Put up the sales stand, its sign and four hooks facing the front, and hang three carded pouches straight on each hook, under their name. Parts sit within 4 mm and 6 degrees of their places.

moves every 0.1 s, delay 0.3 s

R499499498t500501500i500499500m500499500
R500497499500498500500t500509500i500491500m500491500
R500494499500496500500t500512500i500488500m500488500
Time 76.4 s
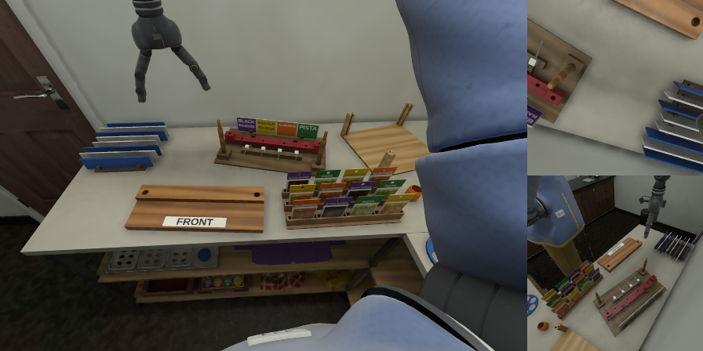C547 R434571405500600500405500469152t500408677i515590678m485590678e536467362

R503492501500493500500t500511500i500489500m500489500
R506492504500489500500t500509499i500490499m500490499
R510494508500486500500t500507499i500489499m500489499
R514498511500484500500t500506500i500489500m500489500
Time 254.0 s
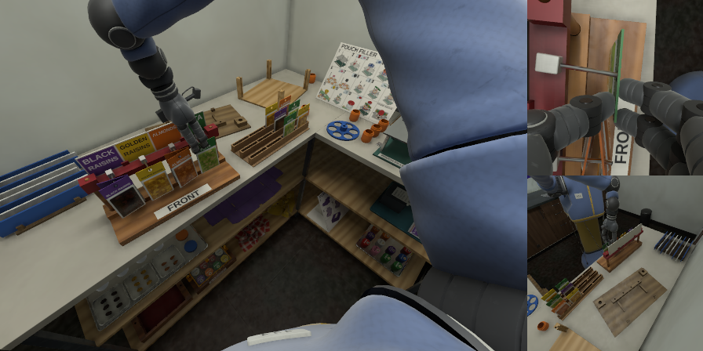C547 R446609387517598509565496424000t500490676i515511677m485509678e531480370

R499498498
hold
Rt500506498i500496499m500494498
Rt500502499i500499499m500498499
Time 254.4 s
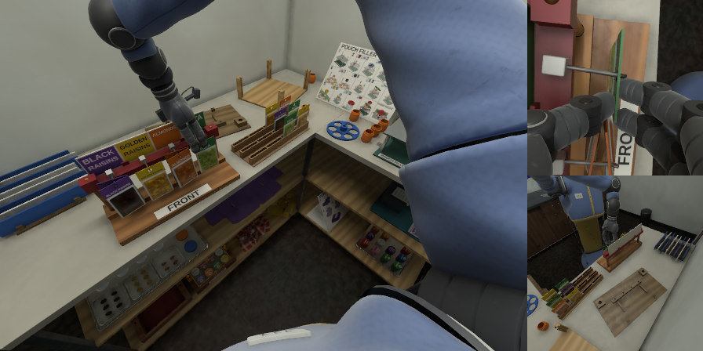C547 R445609388517598509564496424000t500490676i515511677m485509678e530481370

Rt500499500i500501500m500501500
Rt500498500i500502500m500502500
Rt500497500i500503500m500503500
Rt500496500i500504500m500505500
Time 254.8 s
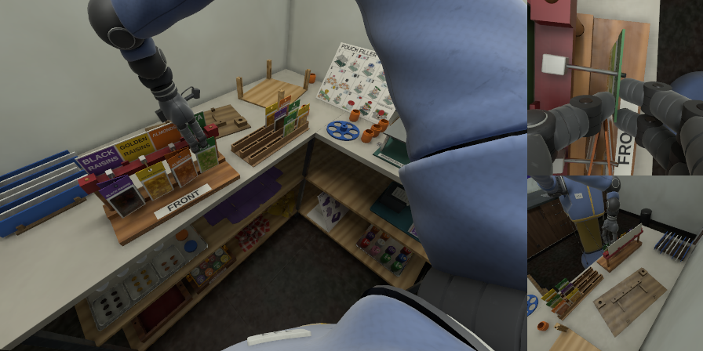C547 R445609388517598509564496424000t500489677i515511678m485510678e530481370

Rt500494500i500505500m500506500
Rt500495500i500503500
hold
Rt500498500
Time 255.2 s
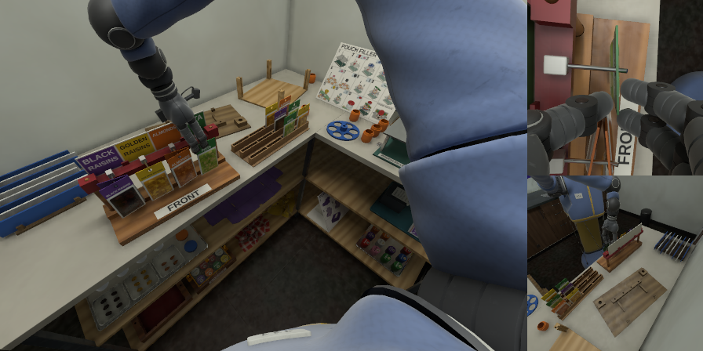C547 R445609388517598509564496424006t500486677i515515678m485514678e530481370

R500498499
R500490499
R500481499e499483489
R504477502e501473483
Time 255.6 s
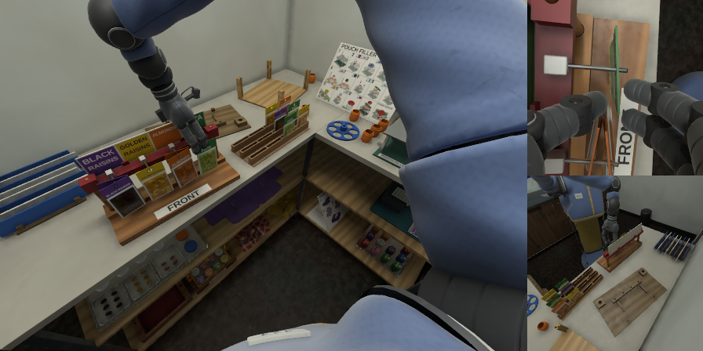C547 R445609388517598509564496424013t500481677i515517678m485517678e530481370

R510478506e508479488
R520484514500499500500e519490496
R529490522e527497502
R536495528501499500500e532499504
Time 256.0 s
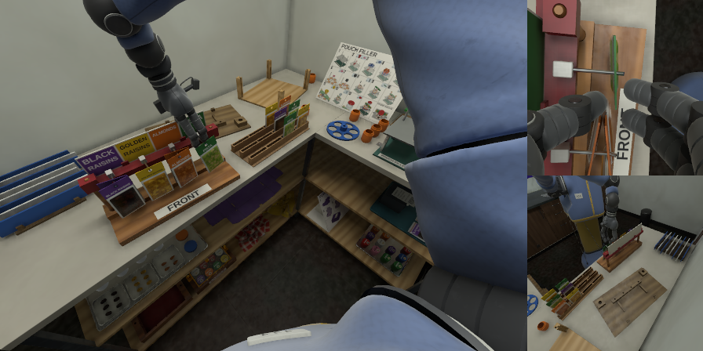C547 R447602389517598509564496424014t500481677i515517678m485517678e531473366

R539498530e533501504
R540501529e534506506
R540501529501499500500e536512509
R539503530
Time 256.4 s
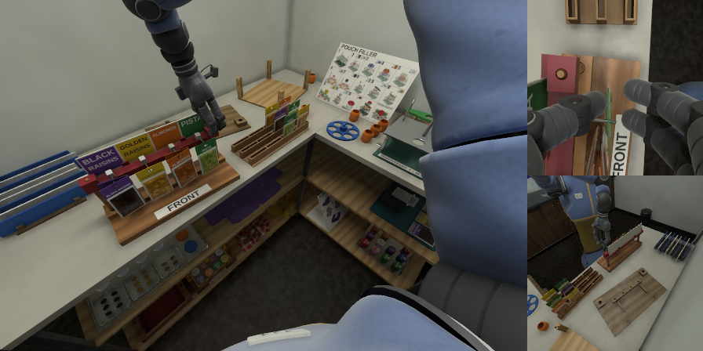C547 R460599399516598510566497425014t500481677i515517678m485517678e542470365

R539505530
R539506530501499500500
R539506530e527508503
R540506531e524508502
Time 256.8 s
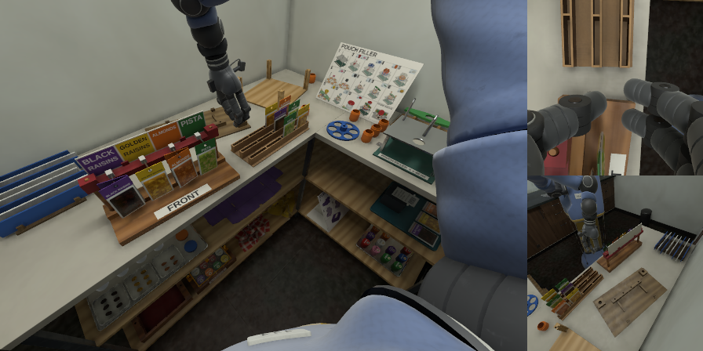C547 R478600413515598510566498425014t500481677i515517678m485517678e558473367

R539506531501499500500e524509502
R539507530
R539507530e526518506
R539509530502499500500
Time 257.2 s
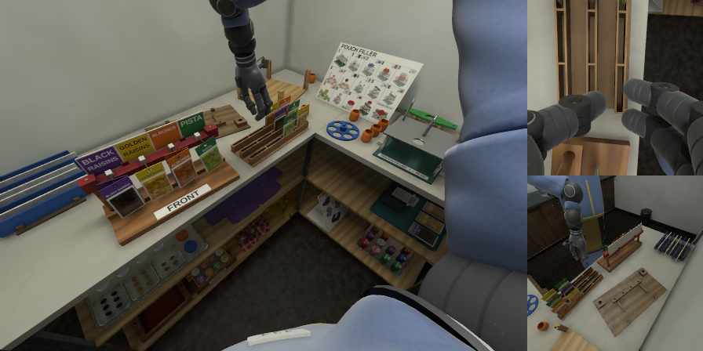C547 R496603427515598511567498426014t500481677i515517678m485517678e570476368

R538512529
R532514523501499500500e523526508
R523516516501499500500e520529510
R513517509e511522508
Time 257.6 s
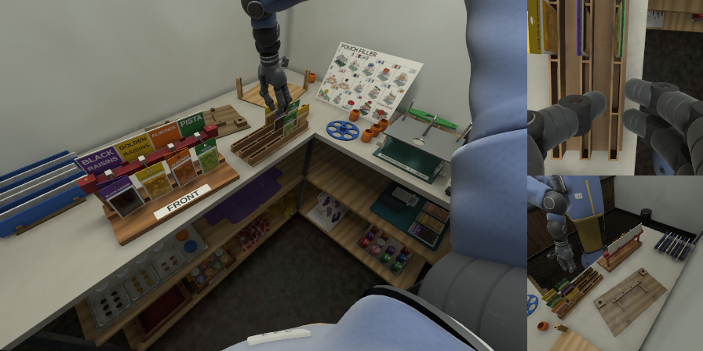C547 R514608441514598512568499427014t500481677i515517678m485517678e582482369

R503515502501499500500
R499508499
hold
R499499498
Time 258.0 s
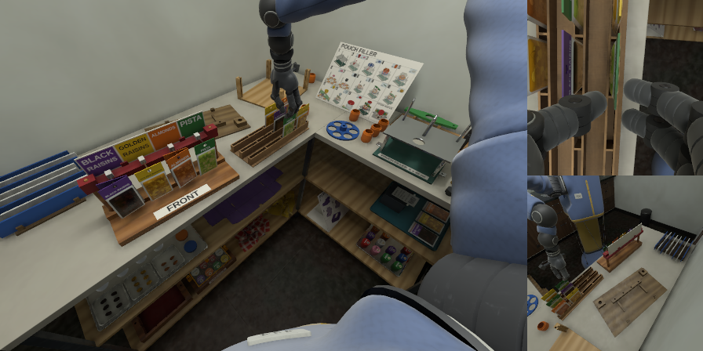C547 R523616447514598512569500428014t500481677i515517678m485517678e589491372

hold
hold
hold
hold
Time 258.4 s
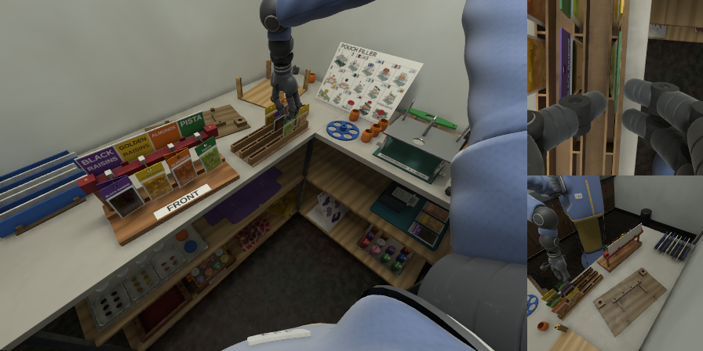C547 R523618447513598513570500428014t500481677i515517678m485517678e590493373

hold
hold
hold
hold
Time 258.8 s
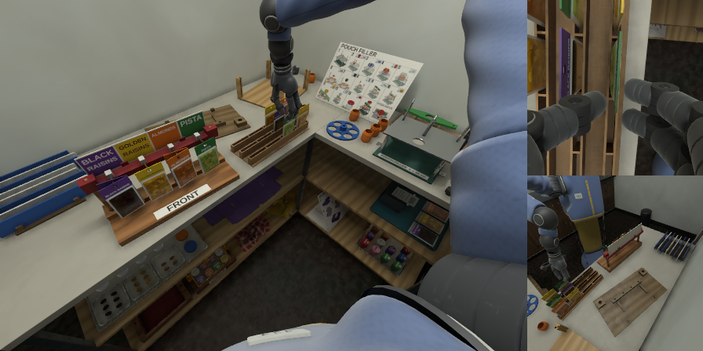C547 R523618447513598513570500428014t500481677i515517678m485517678e590493372

hold
hold
R500503499501500499500
R501509499
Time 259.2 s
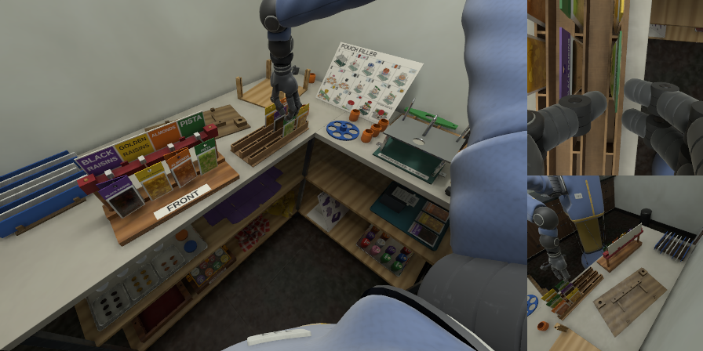C547 R523618447513598513570500428014t500481677i515517678m485517678e590493372

R501511499
R500509499e503515506
R500505499
hold
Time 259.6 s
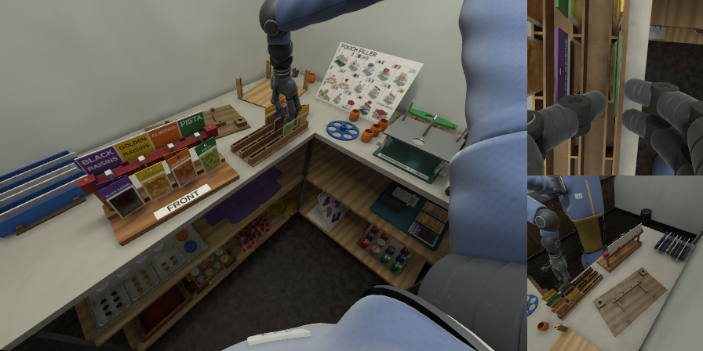C547 R523621447514598514570500428014t500481677i515517678m485517678e590494373

R499498498
hold
hold
hold
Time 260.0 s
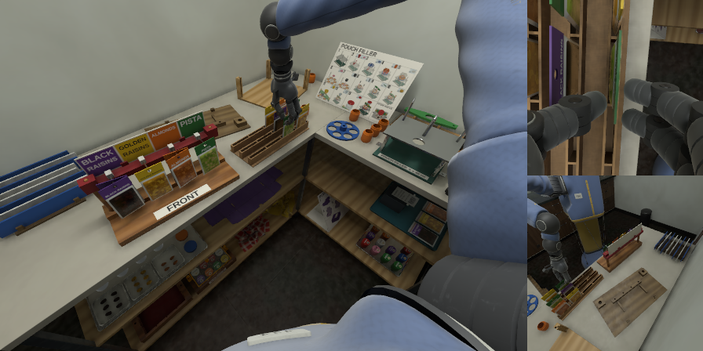C547 R523623447514598514570500428014t500481677i515517678m485517678e590497374

hold
hold
hold
hold
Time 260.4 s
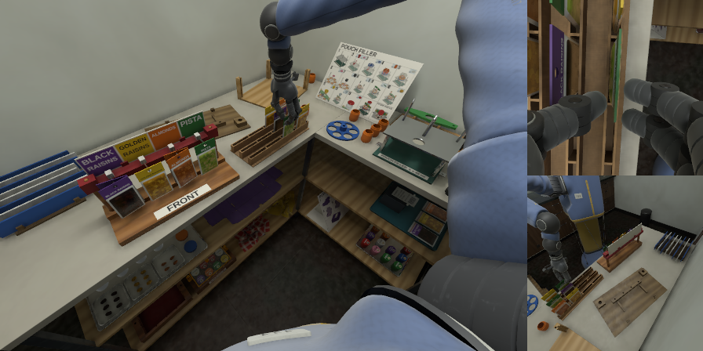C547 R523623447514598514570500428014t500481677i515517678m485517678e591497374

hold
hold
hold
hold
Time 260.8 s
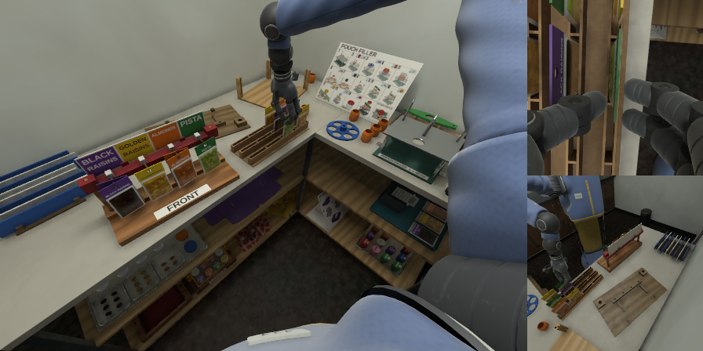C547 R523623447514598514570500428014t500481677i515517678m485517678e591497374

hold
Rt500505500i500496501m500494500
hold
Rt500505500i500495500
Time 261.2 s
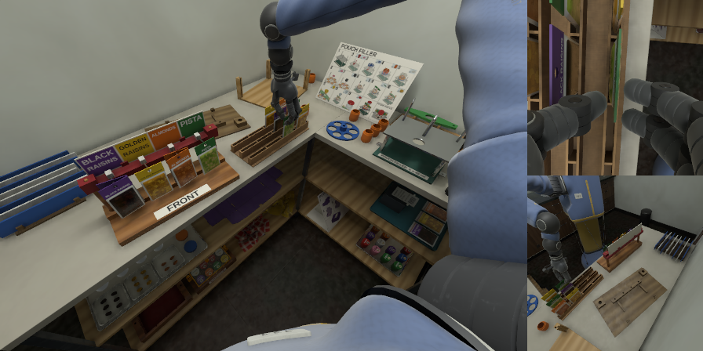C547 R523623447514598514570500428014t500481677i515517678m485517678e591497374

Rt500505500i500494500m500494500
Rt500505500i500494500m500494500
Rt500505500i500494500
R499494499t500502499i500499499m500498499
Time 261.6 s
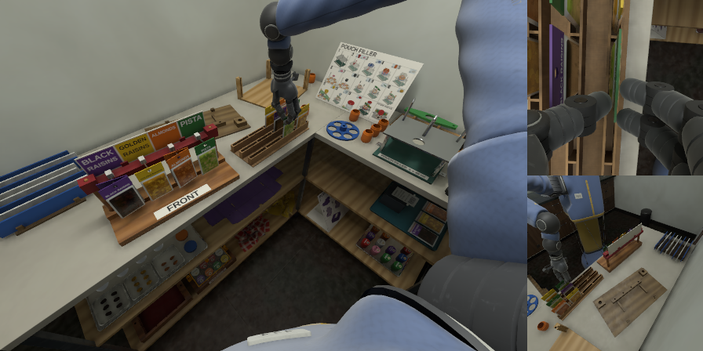C547 R523623447514598514570500428004t500486677i515513678m485512678e591497374

R499486499t500505497i500497497m500496497
R499478499t500509495i500494496m500494496
R499473498
R496472495m500493498
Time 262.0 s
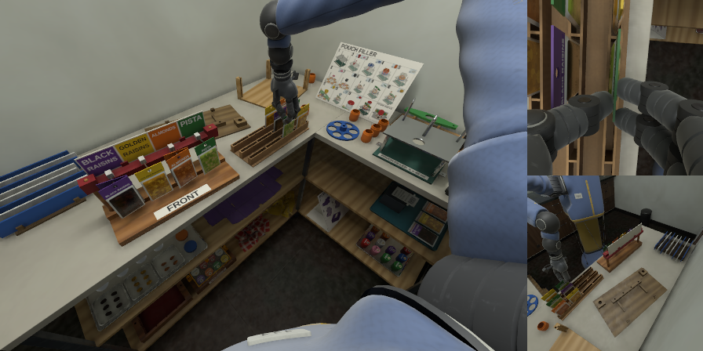C547 R523622447514598514570500428000t500488677i515510679m485509679e591497374

R488476488500498499500
R480481480500496499500
R471486471500496499500m500493497e488489498
R465491463500497500500e485490499
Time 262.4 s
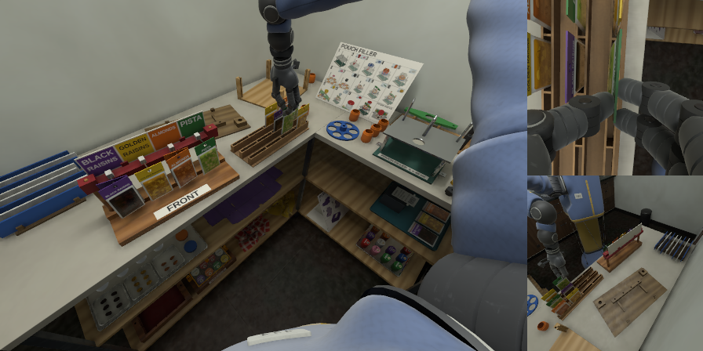C547 R522611446514598514570500428000t500489676i515510678m485509678e591492372

R463496458500497500500
R465498456499497500500
R466500456499497500500
R466501456499497500500e480496503
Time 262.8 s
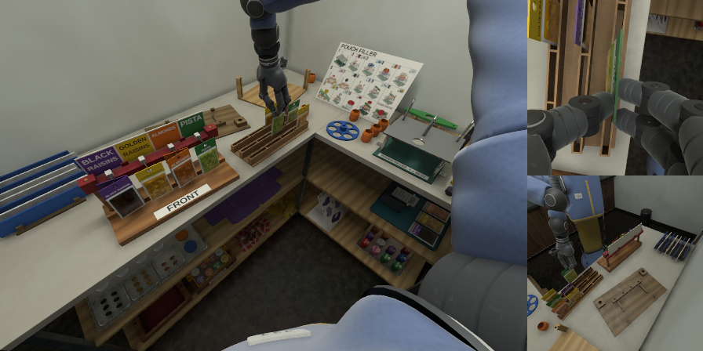C547 R509606433514598515574500432000t500489676i515510678m485508678e587486370

R466501456499497500500e477495502
R466501455499498500500e476497503
R465502456499498500500e474499504
R464502458499498500500e471499504
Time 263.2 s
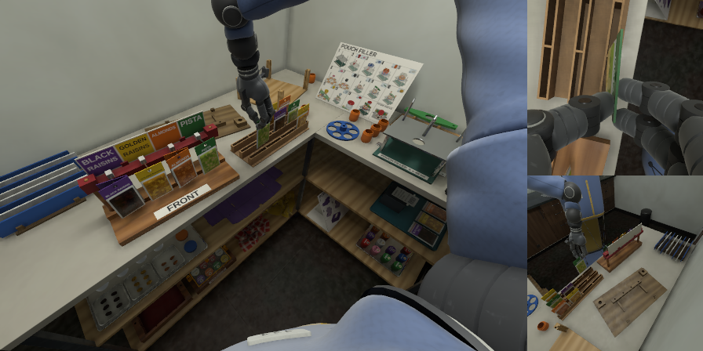C547 R494607414514598516577499436000t500489676i515510678m485508678e579484371

R463502459499497500500e467500503
R461502460499497500500e462493499
R460502463499498500500e455484492
R460501467499498500500e456488492
